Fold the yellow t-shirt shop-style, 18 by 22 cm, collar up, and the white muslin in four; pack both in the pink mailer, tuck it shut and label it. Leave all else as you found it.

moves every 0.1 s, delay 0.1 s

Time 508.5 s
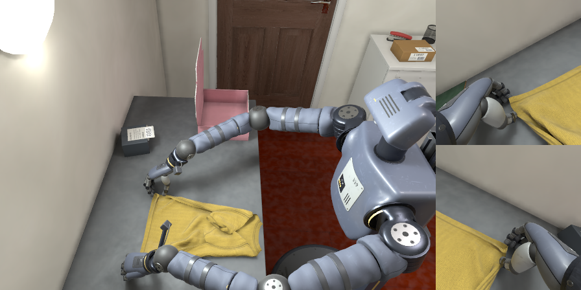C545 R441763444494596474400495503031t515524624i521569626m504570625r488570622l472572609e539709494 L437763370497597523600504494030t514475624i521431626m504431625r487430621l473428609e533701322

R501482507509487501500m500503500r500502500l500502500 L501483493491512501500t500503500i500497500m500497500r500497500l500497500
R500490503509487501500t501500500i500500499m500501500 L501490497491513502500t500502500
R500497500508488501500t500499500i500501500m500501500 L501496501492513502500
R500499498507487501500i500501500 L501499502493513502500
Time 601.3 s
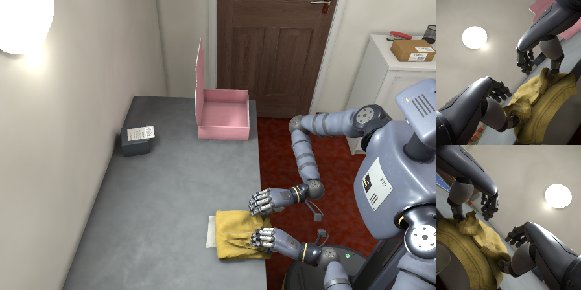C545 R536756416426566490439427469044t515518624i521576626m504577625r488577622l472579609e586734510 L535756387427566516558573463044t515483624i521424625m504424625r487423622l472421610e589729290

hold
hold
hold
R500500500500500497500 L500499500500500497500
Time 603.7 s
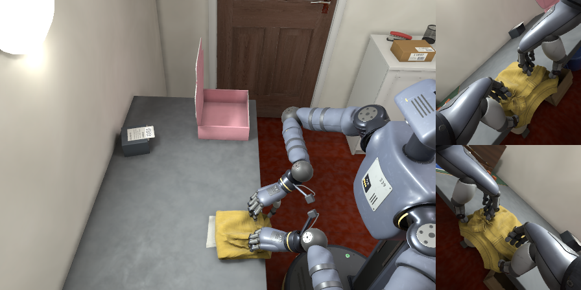C545 R541759416483598488407480470044t515518624i521576626m504577625r488577622l472579609e577723510 L539759387485598514590519462044t515483624i521424625m504424626r487423622l472421610e578714290

R509502499 L509501499
R509501499 L509501498
R508500500 L509501499
R505501500
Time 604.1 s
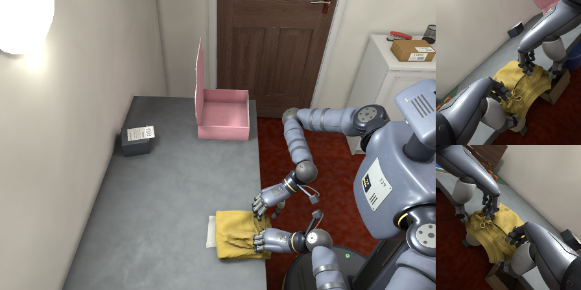C545 R545760416484598488407481470044t515518624i521576626m504577625r488577622l472579609e578724510 L543760387486598514590518462044t515483624i521424625m504424626r487423622l472421610e579715289

R502501500
L500500500
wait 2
R502501500 L502501500
R503503500 L504502499
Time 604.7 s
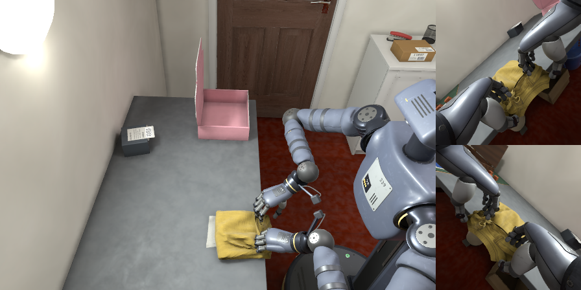C545 R545760416484598488407481470044t515518624i521576626m504577625r488577622l472579609e578725510 L544760387486598514590518462044t515483624i521424625m504424626r487423622l472421610e579715289

R504504500 L506503499
R505504500 L506503499
R506503500 L505503499
R506503500 L506503499
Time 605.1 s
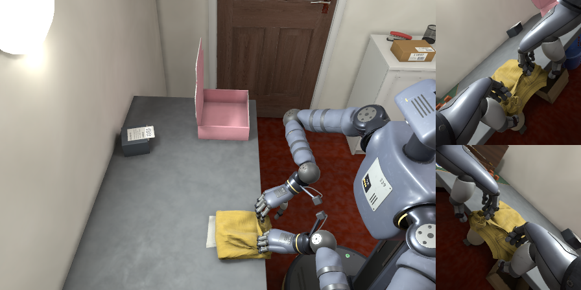C545 R547762416484598488407481470044t515518624i521576626m504577625r488577622l472579609e579726510 L546761387486598514590518462044t515483624i521424625m504424626r487423622l472421610e580716289

R506503500 L506503499
R506503500 L506503499
R506503500 L506503500
R507502500 L507503500
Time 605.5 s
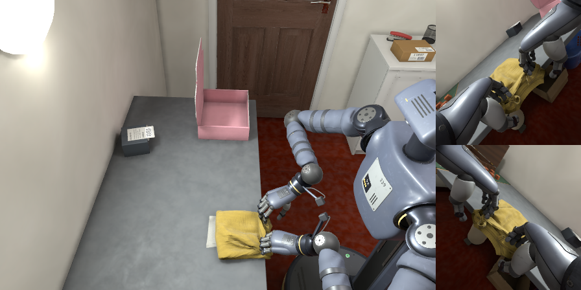C545 R550763416484598488407481470044t515518624i521576626m504577625r488577622l472579609e580727510 L549762386486598514591518462044t515483624i521424625m504424626r487423622l472421610e582717288

R507502500 L506502500
R506502500 L506502499
R505502500e500499501 L505503499
R505501500 L504502499
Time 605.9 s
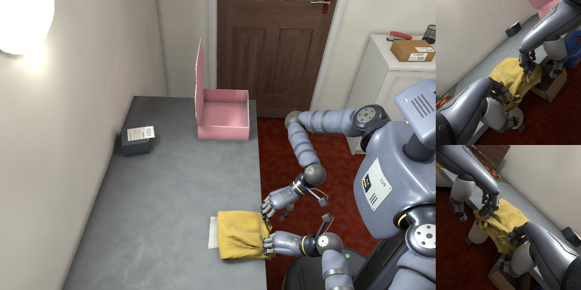C545 R553764416484598488407481470044t515518624i521576626m504577625r488577622l472579609e581729510 L551763386486598514590518462044t515483624i521424625m504424626r487423622l472421610e583719288

L503501499
hold
L500500500
hold
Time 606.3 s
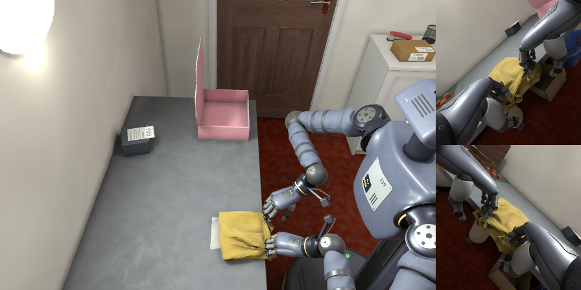C545 R554764416484598488407481470044t515518624i521576626m504577625r488577622l472579609e581728510 L553764386486598514591518462044t515483624i521424625m504424626r487423622l472421610e584719288

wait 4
R501495500e501495501 L500495500e497493501
R501488500e501488501 L500488500e497485501
R500483500e501482501 L500483500e499482500
R500483500e501482501 L501483500e500483500
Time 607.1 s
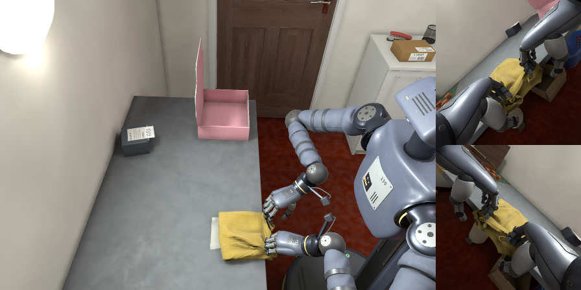C545 R554762416484598488407481470044t515518624i521576626m504577625r488577622l472579609e581726510 L552761386486598514591518462044t515483624i521424625m504424626r487423622l472421610e583716288

R500489500e501488501 L500489500e500489500
hold
L500500500
hold
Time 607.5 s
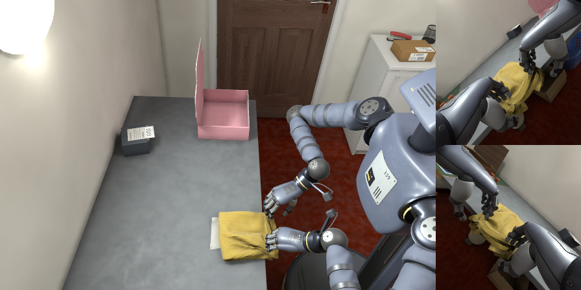C545 R554757416484598488407481470044t515518624i521576626m504577625r488577622l472579609e581721511 L553756386486598514591518462044t515483624i521424625m504424626r487423622l472421610e583711288

hold
hold
R500501500497501502500t500498500i500502500m500501500r500502500l500502500 L500501500502499502500t500501500i500498500m500498500r500499500l500499500
R501502499495502505500t500496500i500504500m500503500r500503500l500504500 L501502500504498505500t500503500i500496500m500496500r500497500l500497500
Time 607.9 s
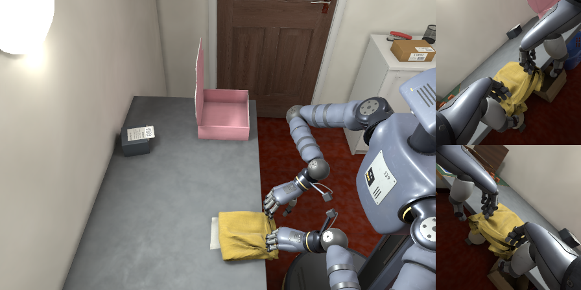C545 R554757416484598487407480470044t515518624i521576626m504577625r488577622l472579609e581721510 L552756386486598515590519462044t515483624i521424625m504424626r487423622l472421610e583711288

R502503499495502507500r500503500 L502503499506498507500r500497500
R502503499495502508500t500496500i500503500m500504500r500503500l500503500 L502504499506498508500t500504500i500497500m500497500r500496500l500497500
R502504499495503509500t500497500i500503500m500503500r500503500l500503500 L501505499506497508500t500503500i500497500m500497500r500497500l500497500
R501505499494503509500t500497500i500503500m500503500r500504500l500503500 L500505499507497508500t500504500i500497500m500497500r500497500l500497500
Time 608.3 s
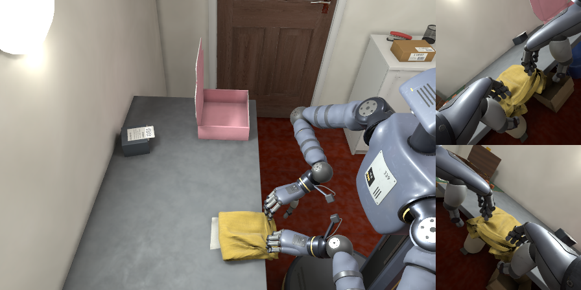C545 R554758415473594480408468475052t515513624i521580626m504581625r488581622l472583609e586724512 L553758386475594522589531467052t515487624i521420625m504420626r487419622l472417610e588714286

R500505500494503509500t500496500i500504500m500503500r500504500l500503500 L500505499507497508500t500504500i500496500m500496500r500496500l500496500
R500505500494503509500m500503500r500503500l500503500 L501505499506497509500
R501505500494503509500t500495500i500504500m500505500r500504500l500503500 L501505500506497509500t500504500i500496500m500496500r500496500l500496499
R501506500495503509500l500503500e510507500 L501506500506497509500i500496500r500497500
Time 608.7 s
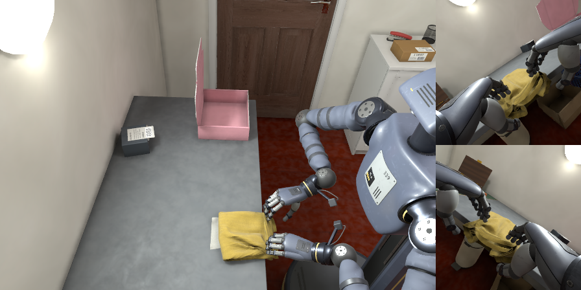C545 R554760414459587473413454483060t515509624i521584626m504584625r488585622l472588609e593728513 L552760386462588529585545475060t515491625i521416625m504415626r487415622l472413610e595719284

R501506500495503510500t500495500i500505500m500505500r500505500l500504499 L500506500506498509500t500505500i500495500m501495500r500495500l501497499
R500506500495502510500r500503500 L500506500506498509500l500497499
R501506500496502510500t500495500i500505500m500505500r500505500l500505498 L501506499505497509500t500506500i500495500m500495500r500495500l500496499
R500506500496503510500m500503500l500503499 L501506500505497510500m500496500r500496500l500496499
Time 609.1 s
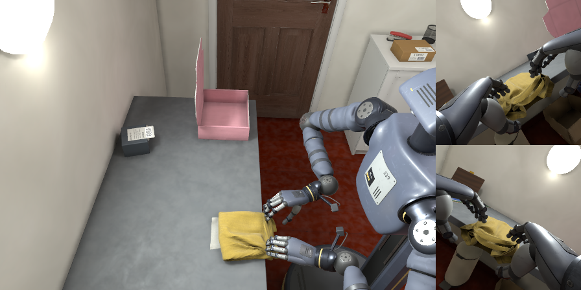C545 R553762414446578469420441490070t515504624i521590626m504590625r487590622l472592608e597732513 L552762386449579535579559482070t515496625i521410626m504410626r487410622l472409608e601723285

R500507500496503509500t500495500i500505500m500505500r500506500l500505498 L500506500505498510500t500506500i500495500m500495500r500495500l500496498e505509504
R500507500497502509500r500503500l500504499 L499507499505498509500i500496500m500496500r500496500l500497499
R500506500497502509500t500494500i500505500m500506500r500505500l500505498 L499506499504498508500t500505500i500495500m500495500r500495500l500496498
R500506501497502509500t500496500m500503500l500503499 L500506499503498508500t500504500i500496500m500495500r500495500l499495498
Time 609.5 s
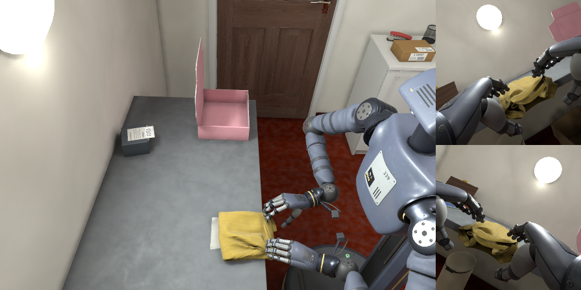C545 R553765414434568467429430496081t515499624i521595626m504595625r487595622l472596607e601735511 L551765386438568538570570490083t515502625i521405626m504405626r487404622l473405607e604728286

R499506502498502508500t500495500i500505500m500505500r500506500l500504498 L500507499503498508500t500505500i500496500m500495500r500495500l500495497
R499506501498502508500 L499506499503498508500t500504500i500496500m500495500r500496500l500495497
R499506501498502507500t500496500i500504500m500505500r500505500l500504498e499505493 L499506499503498507500t500503500i500496500m500496500r500496500l500495498
R499506501499502506500t500497500 L499505499502498506500t500502500
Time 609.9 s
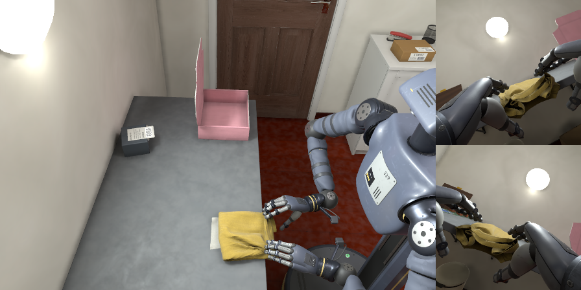C545 R552767415425558467439421501093t515493624i521601626m504600625r487602622l473599605e603738509 L551767385429558539561579495095t515508624i522398625m504398626r487398622l473402606e606731289

R500503500499501504500 L500503500501499504500
L500501500
hold
hold
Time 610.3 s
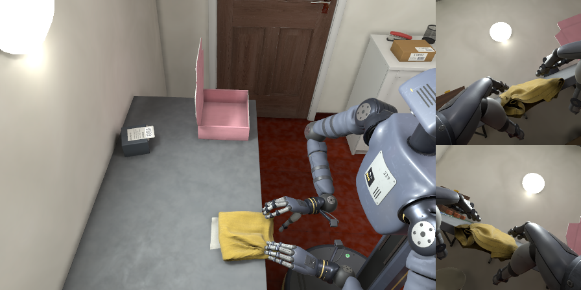C545 R552768415422554467442418503096t515491624i521601626m504603626r487604622l472602603e603740507 L551768385425554539557582497096t515509624i521399626m504397626r487396622l472398603e607733290

hold
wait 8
R497501500501500503500t500498500i500504499m500502500r500502500l500501499 L497502500500500503500t500501500i500497499m500498500r500498500l500499499
R494501501501500506500t500497500i500505499m500503500l500502499 L494504500500500506500t500502500i500496499m500497500l500498499
R492501501500500506500r500502500 L493503501500500506500l500499500
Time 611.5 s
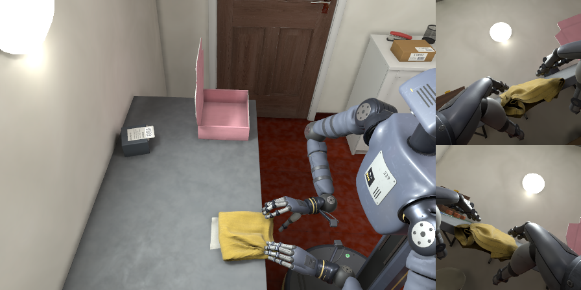C545 R552768415421553468444417503096t515490624i521602626m504603626r487604622l472602603e603740507 L550768385425553539556583497096t515510624i521399626m504396626r487396622l472397603e607734291

R491501500500500505500 L492502501501500504500
R490500500 L491501501501500502500l500501500
R490499500 L490500500500500501500l500499500
R489499501 L489500500
